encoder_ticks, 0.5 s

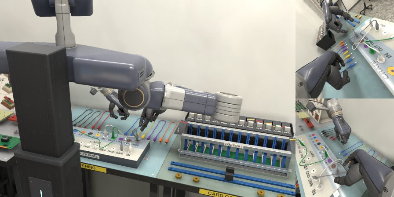R joints 73 81 -106 114 98 -45 11, 368 -137 119, -35 34 -87, 83 54 -12, 33, tips 23 6 125, 15 65 125, 7 43 74, -10 40 66, -22 39 59. L joints 30 83 -107 83 115 -45 -52, 466 14 74, 0 -1 -100, 0 100 -1, 6, tips 18 -32 106, 18 -62 108, 7 -43 75, -10 -40 66, -21 -39 60. Torso joints 559. Base. Camera -828 -551 787, 87 28 -39, 31 -95 1
2876,2967,843,3344,3163,1536,2170,33,23,6,125,15,65,125,7,43,74,-10,40,66,-22,39,59,2386,2994,835,2989,3355,1538,1460,6,18,-32,106,18,-62,108,7,-43,75,-10,-40,66,-21,-39,60,559,0,0,2048

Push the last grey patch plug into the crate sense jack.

2958,2943,855,3419,3120,1581,1996,11,15,28,124,15,66,125,7,43,74,-10,41,66,-21,39,59,2384,2992,835,2984,3355,1537,1457,6,18,-32,106,18,-62,108,7,-44,74,-10,-40,65,-21,-39,60,559,0,0,2048
